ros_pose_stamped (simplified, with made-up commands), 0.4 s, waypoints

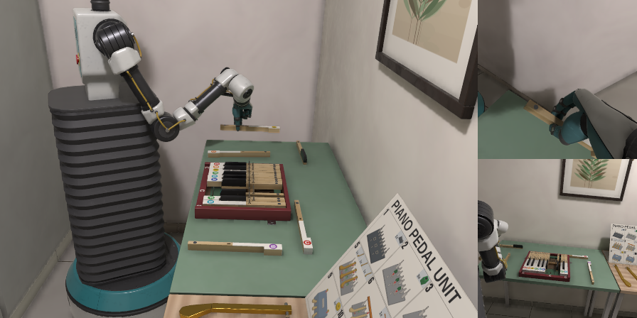R 474 -152 80, 1 3 -100, 43 90 4, 8, tips 15 35 124, 24 58 125, 7 58 125, -10 42 56, -22 41 51. Base. Camera -153 -1617 665, 36 83 -42, 92 -39 2
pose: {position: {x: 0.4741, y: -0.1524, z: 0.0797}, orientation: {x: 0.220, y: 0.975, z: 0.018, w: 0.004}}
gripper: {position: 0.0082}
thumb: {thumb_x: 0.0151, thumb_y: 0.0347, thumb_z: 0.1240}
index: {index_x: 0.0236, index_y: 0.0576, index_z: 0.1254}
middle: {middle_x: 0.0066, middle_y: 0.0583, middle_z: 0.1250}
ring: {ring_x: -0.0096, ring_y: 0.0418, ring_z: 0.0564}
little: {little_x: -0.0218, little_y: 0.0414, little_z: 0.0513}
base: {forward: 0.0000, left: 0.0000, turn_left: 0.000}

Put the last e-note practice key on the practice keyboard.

pose: {position: {x: 0.4704, y: -0.1661, z: 0.0960}, orientation: {x: 0.260, y: 0.966, z: 0.018, w: 0.003}}
gripper: {position: 0.0000}
thumb: {thumb_x: 0.0170, thumb_y: 0.0486, thumb_z: 0.1192}
index: {index_x: 0.0230, index_y: 0.0506, index_z: 0.1228}
middle: {middle_x: 0.0061, middle_y: 0.0520, middle_z: 0.1222}
ring: {ring_x: -0.0106, ring_y: 0.0427, ring_z: 0.0554}
little: {little_x: -0.0211, little_y: 0.0406, little_z: 0.0520}
